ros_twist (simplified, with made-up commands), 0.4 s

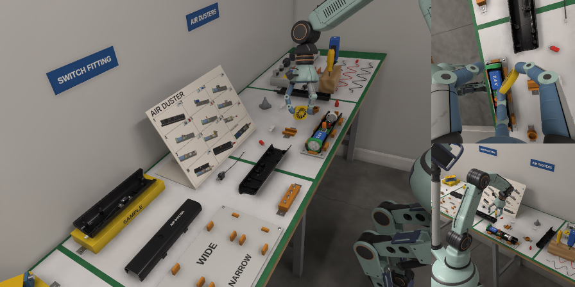R 376 194 960, -21 32 -92, 85 -40 -33, 57, tips 0 -43 147, 30 13 149, -31 13 149. Base. Camera -169 1032 1498, 65 -52 -55, -68 -73 -12

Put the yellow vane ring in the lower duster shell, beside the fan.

twist: {linear: {x: 0.000, y: 0.000, z: 0.000}, angular: {x: 0.00, y: 0.00, z: 0.00}}
gripper: {position: 0.042}
thumb: {thumb_x: 0.000, thumb_y: 0.000, thumb_z: 0.000}
index: {index_x: 0.000, index_y: 0.000, index_z: 0.000}
middle: {middle_x: 0.000, middle_y: 0.000, middle_z: 0.000}
cmd_vel: {linear: {x: -0.004, y: -0.018}, angular: {z: -0.002}}
